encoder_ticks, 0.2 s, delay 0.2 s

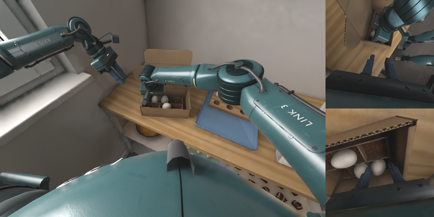R joints 86 -13 -113 52 -99 63 -109, 566 102 890, 35 0 -94, -1 100 0, 50. L joints 88 53 -85 84 -68 78 -59, 524 231 1038, 2 -47 -88, -100 -4 0, 30. Torso joints 433. Base. Head 6 50. Camera 106 8 1356, 64 7 -77, 10 -99 0
3030,1905,766,2636,918,2760,804,50,3053,2652,1081,3006,1275,2939,1382,30,433,0,0,2048,2115,2618

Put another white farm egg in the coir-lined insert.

3130,2043,793,2818,939,2813,863,58,3054,2651,1081,3005,1275,2939,1382,30,433,0,0,2048,2116,2618
